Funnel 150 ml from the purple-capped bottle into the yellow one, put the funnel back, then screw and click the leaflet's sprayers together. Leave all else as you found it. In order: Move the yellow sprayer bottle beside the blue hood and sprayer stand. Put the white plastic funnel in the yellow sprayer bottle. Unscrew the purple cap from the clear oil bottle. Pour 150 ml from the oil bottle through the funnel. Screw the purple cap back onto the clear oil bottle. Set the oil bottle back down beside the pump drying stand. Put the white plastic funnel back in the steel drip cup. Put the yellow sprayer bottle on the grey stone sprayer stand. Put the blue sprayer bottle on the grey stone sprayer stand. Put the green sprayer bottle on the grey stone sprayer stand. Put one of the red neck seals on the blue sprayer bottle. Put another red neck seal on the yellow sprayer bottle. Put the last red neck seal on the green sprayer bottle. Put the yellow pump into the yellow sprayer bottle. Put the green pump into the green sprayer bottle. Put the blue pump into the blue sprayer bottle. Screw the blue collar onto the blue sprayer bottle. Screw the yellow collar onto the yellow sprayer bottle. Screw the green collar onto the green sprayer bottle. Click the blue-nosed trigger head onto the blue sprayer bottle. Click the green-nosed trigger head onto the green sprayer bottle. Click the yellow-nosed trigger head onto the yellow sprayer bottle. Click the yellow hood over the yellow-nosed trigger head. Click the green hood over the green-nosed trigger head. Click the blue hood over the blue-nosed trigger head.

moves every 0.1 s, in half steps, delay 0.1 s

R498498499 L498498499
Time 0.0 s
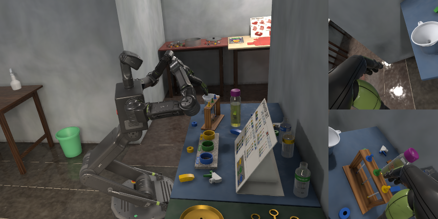C524 R530651640500600499599501514096t515488623i521606624m504606625r487607622l472604602e516637568 L519660741500600500401500486096t515512623i521394624m504394625r487393622l472396602e454664774

R499494497 L499494497
R498484496e500486500 L498484496e500486500
R498470496e500472500 L498470496e499472502
R497458498e500462500 L498456499e500462500
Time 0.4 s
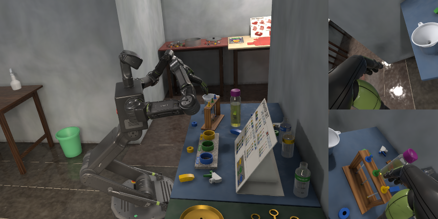C524 R530649640499600499599501515096t515488623i521606624m504606625r487607622l472604602e516636568 L519658741499600500401499486096t515512623i521394624m504394625r487393622l472396602e455663774

R498450499e499454502 L498448499e507456497
R498452499e499456502 L498450499e504458498
R497458498e500462500 L497458498e500462500
R498460496e500464500 L498460496e500462500
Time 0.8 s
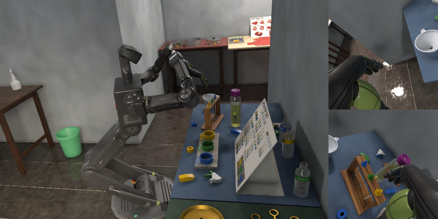C524 R530639640499600499599501514096t515488623i521606624m504606625r487607622l472604602e516626569 L519648741499600500401499486096t515512623i521394624m504394625r487393622l472396602e455653773

R499462497e500464500 L498460496e500462500
R499462497e500462500 L499458497e500462500
R498460499e500460500 L498458499e500462500
R497458498e500462500 L498460499e500462500
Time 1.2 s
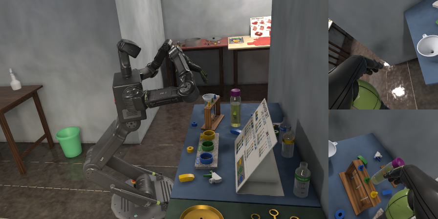C524 R530631640499600499599501514096t515488623i521606624m504606625r487607622l472604602e516618569 L519639741499600500401499486096t515512623i521394624m504394625r487393622l472396602e455645773

R497462498e500466500 L497464498e500466500
R498466496e501468498 L497466498e500468500
R499464497e501466498 L498462496e500464500
R499460497e500462500 L499458497e500460500
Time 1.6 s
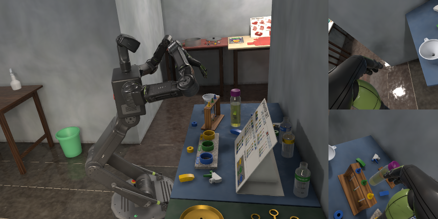C524 R530623640499600499599501514096t515488623i521606624m504606625r487607622l472604602e516610569 L519632741499600500401499486096t515512623i521394624m504394625r487393622l472396602e455637773

R497464498e500464500 L498462499e497464501
R497472498e501470498 L497472498e492468502
Re501484498 L497484498e491482503
hold
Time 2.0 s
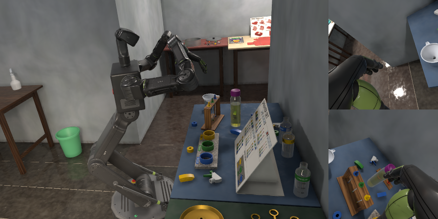C524 R530616640500600499599500514096t515488623i521606624m504606625r487607622l472604602e516602568 L519625741499600500401500486096t515512623i521394624m504394625r487393622l472396602e454629774

hold
hold
hold
L504492491499506497500
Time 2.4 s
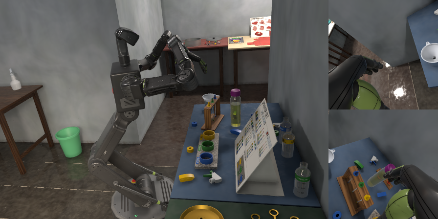C524 R530617640499600499599501514096t515488623i521606624m504606625r487607622l472604602e516602568 L519625741500600500401500486096t515512623i521394624m504394625r487393622l472396602e454629774

L510488482500512493500e503494499
L518482471501520488500e506488499
L523478463502524487500e511494498
L520480463501522488500
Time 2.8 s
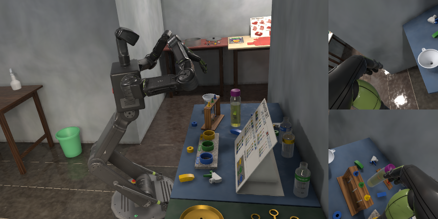C524 R530617640499600499599501514096t515488623i521606624m504606625r487607622l472604602e516602568 L523623737505600500400505498096t515512623i521394624m504394625r487393622l472396602e455628774

L514484473500514490500
L506490487499508494500
hold
R497496498
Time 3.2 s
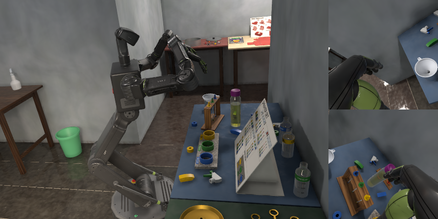C524 R530617640499600499599501514096t515488623i521606624m504606625r487607622l472604602e516602568 L526620733511599499401511507096t515512623i521394624m504394625r487393622l472396602e457627773

hold
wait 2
L498496496
L496496495
L496496495
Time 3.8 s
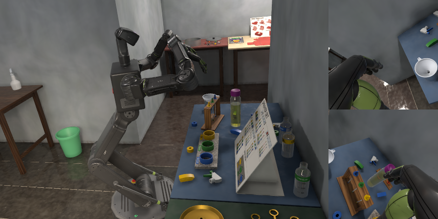C524 R530616640499600499599501514096t515488623i521606624m504606625r487607622l472604602e516602568 L526620733511599499401511507096t515512623i521394624m504394625r487393622l472396602e457627773

L498496496
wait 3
R497500501502500501500
R497504505507500505500
R495506511510500507500e501508496
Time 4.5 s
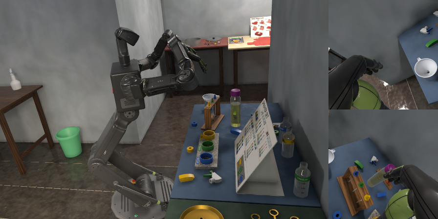C524 R530617640499600500599501514096t515488623i521606624m504606625r487607622l472604602e516602568 L526620732511599499401511507096t515512623i521394624m504394625r487393622l472396602e458627772

R493508514515502510500e498504492
R489510519520504514500e498506492
R487512525522504517500e500512493
R487514530527504521500e498514492
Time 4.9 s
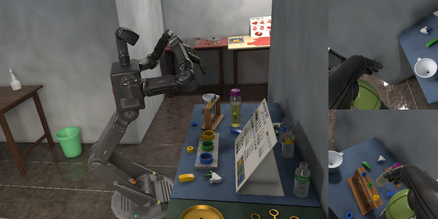C524 R528619644491599510599507513096t515488623i521606624m504606625r487607622l472604602e516603567 L526620732511599499401511507096t515512623i521394624m504394625r487393622l472396602e458627773

R485512533531506526500e498516489
R480508537535510531500e500522490
R477506540537512535500e500524490
R476502542541514540500e497524483
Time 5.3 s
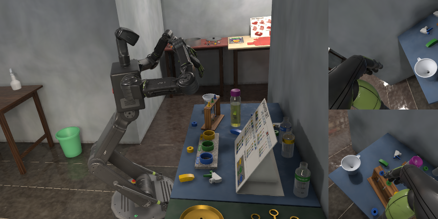C524 R524621653474591532596524512096t515488623i521606624m504606625r487607622l472604602e516607566 L526620732511599499401511507096t515512623i521394624m504394625r487393622l472396602e458627772

R476494542543518547500e495522482
R476486542546520553500e495528482
R481478542547524559500e494528484
R488470538548528564500e494528481
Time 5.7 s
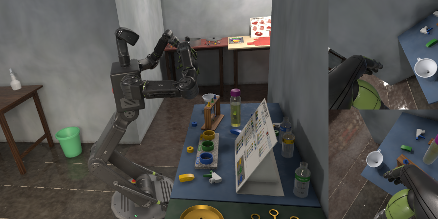C524 R518620664452563561584552512096t515488623i521606624m504606625r487607622l472604602e515612563 L526620732511599499401511507096t515512623i521394624m504394625r487393622l472396602e457627773

R496462534548530572500e492532480
R508450527551532578500e491530482
R524446519550536586500e489532480
R540444508550536590500e488532479
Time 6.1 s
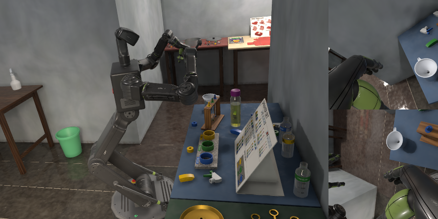C524 R517610673450509586550584520096t515488623i521606624m504606625r487607622l472604602e514618559 L526620732511599499401511507096t515512623i521394624m504394625r487393622l472396602e458627772

R558446496551536596500e486532478
R577452483552538601500e484530477
R594460470551538606500e483532476
R602468458554536605500e483528479
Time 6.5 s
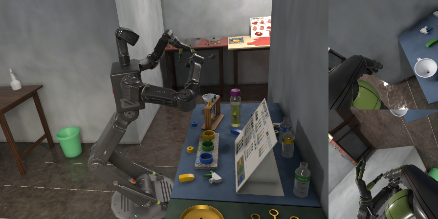C524 R532596674491453588494588547096t515488623i521606624m504606625r487607622l472604602e511624554 L526620732511599499401511507096t515512623i521394624m504394625r487393622l472396602e458627772

R599476451556534602500
R585480454555528596500
R563476461557522587500
R539472468557516580500
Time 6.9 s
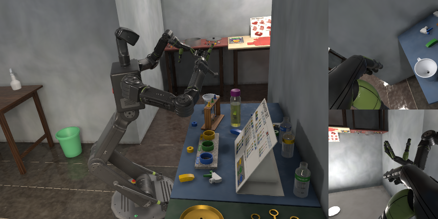C524 R555590664555441560457541580096t515488623i521606624m504606625r487607622l472604602e508628550 L526620732511599499401511507096t515512623i521394624m504394625r487393622l472396602e458627773

R519470476556512575500
R510474478553512568500e507482507
R509482472551512567500e505480503
R515492457553514568500e501480498
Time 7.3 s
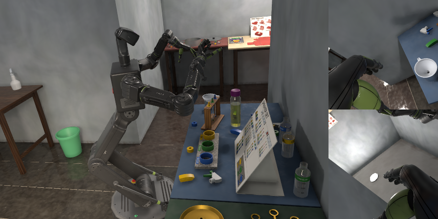C524 R563586658588466532460480589096t515488623i521606624m504606625r487607622l472604602e508626550 L526620732511599499401511507096t515512623i521394624m504394625r487393622l472396602e458627773

R520502439553520568500e495480487
R523514421551526567500e489480480
R521520405550532566500e485482475
R515530394548536564500e480484469
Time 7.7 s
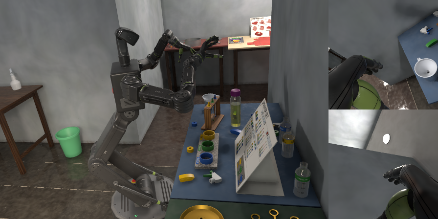C524 R568588645599507513495435576096t515488623i521606624m504606625r487607622l472604602e507622548 L526620732511599499401511507096t515512623i521394624m504394625r487393622l472396602e458627773

R506538385546538561500e475486469
R497542377544544559500e472486464
R485546371542546558500e465486459
R470544370538546555500
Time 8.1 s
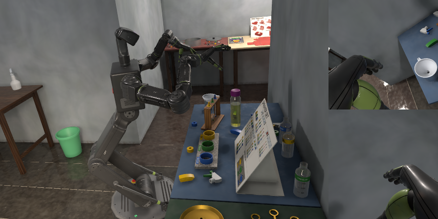C524 R570599621586551496548424544096t515488623i521606624m504606625r487607622l472604602e502619540 L526620732511599499401511507096t515512623i521394624m504394625r487393622l472396602e458627773

R461546381530542552500
R456544402520534548500
R457538425511522544500
R460534448506508541500
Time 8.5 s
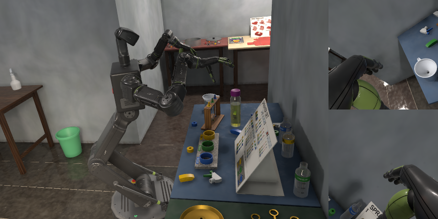C524 R562610595557581489582444508096t515488623i521606624m504606625r487607622l472604602e493617531 L526620732511599499401511507096t515512623i521394624m504394625r487393622l472396602e458627772

R465530469504496537500e482506488
R472524484502488533500
R477518494501482527500
R478512500501478523500
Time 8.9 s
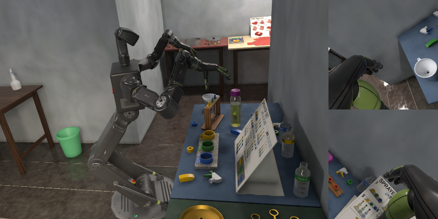C524 R554618587532594492595468507096t515488623i521606624m504606625r487607622l472604602e488617528 L526620732511599499401511507096t515512623i521394624m504394625r487393622l472396602e458627772

R480508501504478519500
R482504502505480518500e495506497
R484502506505482513500e498508499
R487502505505484511500e497506498
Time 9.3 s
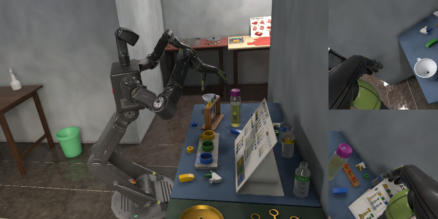C524 R550620588518598498596483522096t515488623i521606624m504606625r487607622l472604602e486617526 L526620732511599499401511507096t515512623i521394624m504394625r487393622l472396602e458627772

R488498504504486508500e497504498
R489498502503488507500
R490498500502492504500
R493496500502496501500
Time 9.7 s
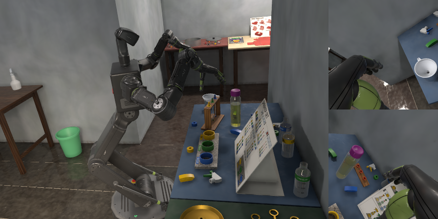C524 R547621589511599503594489532096t515488623i521606624m504606625r487607622l472604602e485618526 L526620732511599499401511507096t515512623i521394624m504394625r487393622l472396602e458628772

R494498501502498501500
R497498501
R498498499500500500500
hold
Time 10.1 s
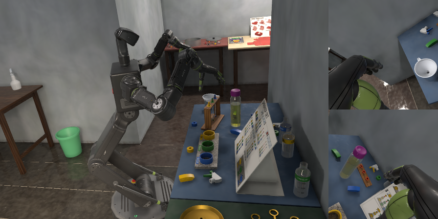C524 R546621589510599504593490534096t515488623i521606624m504606625r487607622l472604602e485618525 L526620732511599499401511507096t515512623i521394624m504394625r487393622l472396602e458627772

hold
hold
hold
R496496499
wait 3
R497498501
Ri501500500r500493501l500499501
Ri502500500m501500500r500467498l502482507
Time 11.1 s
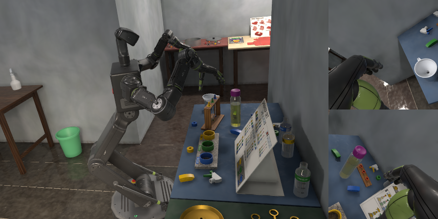C524 R546621589510599504593490534096t515488623i521606624m504606625r487607622l472604602e485618525 L526620732511599499401511507096t515512623i521394624m504394625r487393622l472396602e458627772

Ri502500500m502500500r502439474l505451500
Rr502446453l507438474
Rr504471452l505458454
Rl503486462
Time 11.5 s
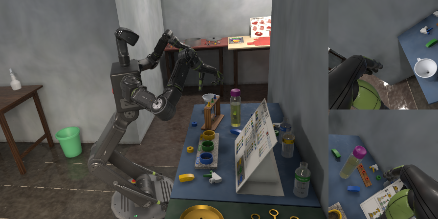C524 R546620589510599504593490534096t515488623i523606624m506606625r490542586l477543591e485618525 L526620732511599499401511507096t515512623i521394624m504394625r487393622l472396602e458627772

Rr500499492l501500481
Rr500500495l501500493
B502500498
B509499492
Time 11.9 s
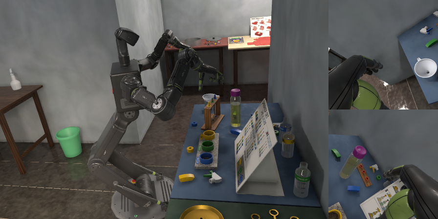C524 R546620589510599504593490534096t515488623i523606624m506606625r490540568l479539561e485618525 L526620732511599499401511507096t515512623i521394624m504394625r487393622l472396602e458627772

R500498500 B520497483
B531495473
B541494465
B548492459
